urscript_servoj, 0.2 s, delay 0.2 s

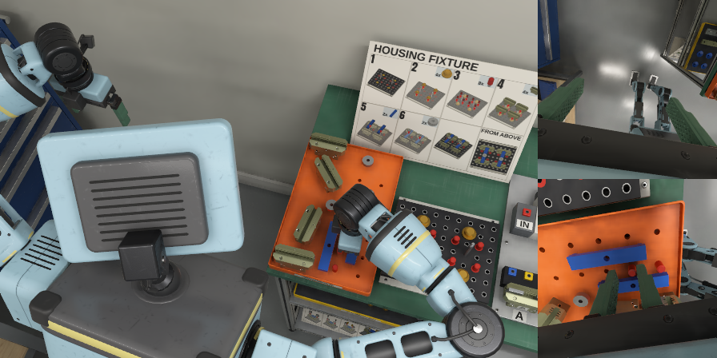R joints 127 65 -93 128 96 -92 -34, 402 -280 92, 0 0 -100, -99 -12 0, 25. L joints 8 135 51 99 135 -101 41, 414 293 362, 0 0 -100, 0 -100 0, 110. Torso joints 384. Base. Camera -37 -343 1294, 40 22 -89, 35 -93 -8
servoj([2.2170, 1.1304, -1.6189, 2.2302, 1.6702, -1.5995, -0.5891]) # right
rq_move(196) # right
servoj([0.1331, 2.3478, 0.8892, 1.7254, 2.3508, -1.7583, 0.7213]) # left
rq_move(0) # left
set_torso([0.384])
set_base([0.000, 0.000, 0.0000])

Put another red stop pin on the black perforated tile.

servoj([2.1486, 1.0834, -1.6435, 2.2647, 1.5989, -1.5399, -0.5067]) # right
set_base([0.000, 0.000, -0.0002])
